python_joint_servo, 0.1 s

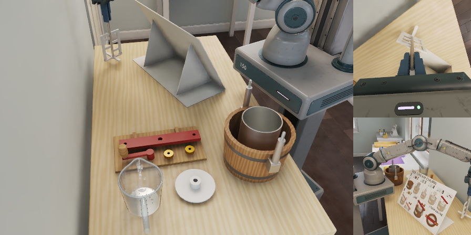R joints 43 61 -19 47 17 74 -12, 507 -531 214, 0 0 -100, -71 -70 0, 9. Torso joints 595. Base. Camera 839 640 724, -36 -66 -66, -87 49 0
arm.servo_j([0.746, 1.059, -0.325, 0.825, 0.296, 1.291, -0.202])
arm.gripper.move(0.009)
torso.move(0.595)
base.move(0.000, 0.000, 0.000)

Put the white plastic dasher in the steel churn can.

arm.servo_j([0.664, 0.903, -0.316, 1.078, 0.260, 1.193, -0.282])
arm.gripper.move(0.000)
